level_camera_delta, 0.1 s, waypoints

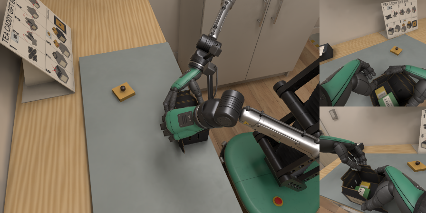R 74 665 521, 15 71 -69, -97 -1 -22, 90, tips 16 -5 125, 22 102 125, 4 99 125, -12 98 122, -28 105 102. L 42 624 458, 4 87 49, 99 -11 11, 12, tips 15 -39 122, 21 -67 124, 4 -64 125, -13 -65 122, -28 -65 109. Base. Camera 742, -1 77 63, 100 2 0

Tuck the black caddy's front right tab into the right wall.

R500504500501501499485t498512502i499491503m500498500r500497500l500501500 L510480430501500500509t499510502i500503501m500499500r500499500l500497500 B499500500
